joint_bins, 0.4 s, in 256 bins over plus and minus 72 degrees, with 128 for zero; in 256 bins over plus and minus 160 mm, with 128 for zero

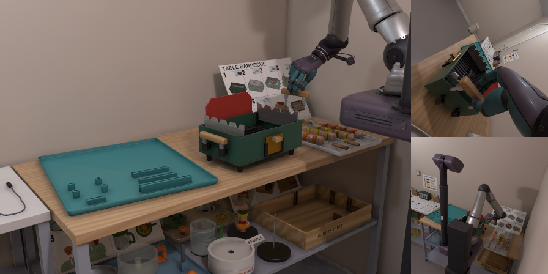R joints 0 37 -31 110 -110 -81 5, 463 -7 214, 33 25 -91, -16 97 20, 16, tips 15 31 125, 24 62 125, 7 62 126, -10 43 56, -22 42 51. Torso joints 759. Base. Camera -625 1162 520, 78 -56 -29, -58 -81 -1

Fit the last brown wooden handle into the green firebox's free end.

129 143 134 120 137 133 124 3 128 128 128 128 128 128 128 128 128 128 128 128 128 128 128 128 128 128 128
